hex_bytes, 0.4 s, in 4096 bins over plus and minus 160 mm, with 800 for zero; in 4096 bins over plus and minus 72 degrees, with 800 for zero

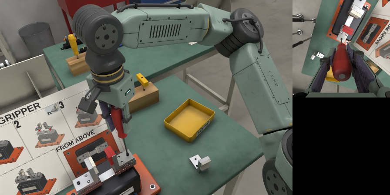R -96 408 361, 0 100 1, -85 0 53, 26. Base. Camera 697, -5 67 74, 100 8 0

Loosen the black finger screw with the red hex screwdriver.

7F87F88027F37FF2FBDBD800800800
